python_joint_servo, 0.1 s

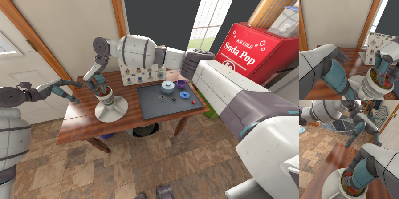R joints 103 19 -80 83 102 -71 -19, 686 136 960, -29 -8 -95, 11 99 -11, 5, tips 22 40 153, 24 75 155, 9 56 79. L joints 43 37 0 108 68 -71 32, 722 267 959, 0 -70 -71, -100 -1 0, 119, tips 21 14 152, 30 -130 154, 6 -130 154. Torso joints 452. Base. Head -17 51. Camera 203 -22 1402, 60 -19 -78, -30 -95 0
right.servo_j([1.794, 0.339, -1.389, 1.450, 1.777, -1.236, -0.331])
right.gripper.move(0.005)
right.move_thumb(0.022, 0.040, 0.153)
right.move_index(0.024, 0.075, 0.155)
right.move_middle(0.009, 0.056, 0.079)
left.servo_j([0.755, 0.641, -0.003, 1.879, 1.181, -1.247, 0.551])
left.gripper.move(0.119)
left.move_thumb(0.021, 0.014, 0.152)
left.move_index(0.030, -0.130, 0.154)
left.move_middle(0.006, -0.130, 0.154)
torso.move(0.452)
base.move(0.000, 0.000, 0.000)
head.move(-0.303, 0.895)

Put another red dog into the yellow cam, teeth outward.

right.servo_j([1.742, 0.383, -1.350, 1.484, 1.801, -1.159, -0.395])
right.gripper.move(0.000)
right.move_thumb(0.024, 0.054, 0.149)
right.move_index(0.026, 0.062, 0.151)
right.move_middle(0.009, 0.055, 0.079)
left.servo_j([0.753, 0.640, -0.004, 1.878, 1.180, -1.245, 0.549])
torso.move(0.453)
